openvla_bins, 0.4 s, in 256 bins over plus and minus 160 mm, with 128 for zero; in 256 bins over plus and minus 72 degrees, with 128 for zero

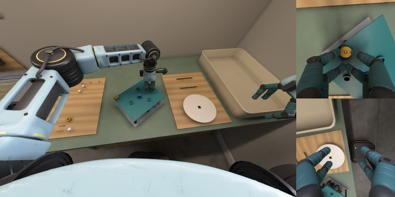R 431 26 355, 1 55 84, -3 84 -55, 63, tips 19 -40 131, 19 40 131, -19 40 131, -19 -40 131. L 6 -71 591, -1 55 83, 7 83 -55, 18, tips 19 17 131, 19 -17 131, -19 -5 126, -19 5 126. Base. Camera 1350, 0 -55 -84

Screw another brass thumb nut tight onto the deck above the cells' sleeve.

128 128 128 128 128 128 147 128 128 128 128 128 128 128 128 128 128 128 128 128 128 129 128 132 134 7 128 128 128 128 128 128 128 128 128 128 128 128 128 128 128
